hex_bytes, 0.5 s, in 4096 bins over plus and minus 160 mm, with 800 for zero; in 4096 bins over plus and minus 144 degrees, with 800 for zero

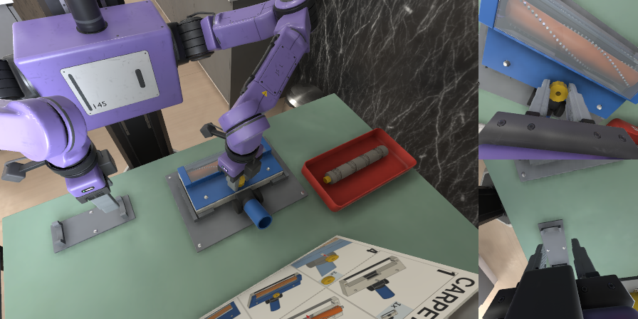R -247 477 224, 0 100 0, 48 0 -88, 47. L 27 544 303, 0 100 0, 69 0 72, 30. Base. Camera 599, 4 83 56, 100 -5 0

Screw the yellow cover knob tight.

80080080080080080080E7F17FD801801800B51FFF800800800
